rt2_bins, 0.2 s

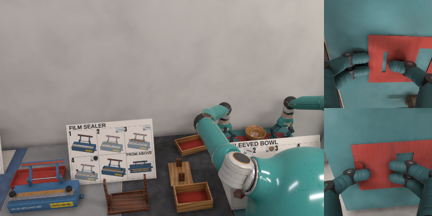R 624 -221 6, -1 5 -100, -2 100 5, 28, tips 0 -20 128, 12 25 131, -12 25 131. L 616 118 1, -1 -6 -100, 2 -100 6, 30, tips 0 26 129, 12 -21 130, -12 -21 130. Base. Camera -650 520 1094, 84 -4 -55, -6 -100 -3

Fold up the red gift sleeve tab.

0 128 130 125 131 128 128 189 128 126 129 128 128 128 128 128 128 128 128 128 128 128 128 189 128 128 128 128 126 128 128 126 129 128 128 128
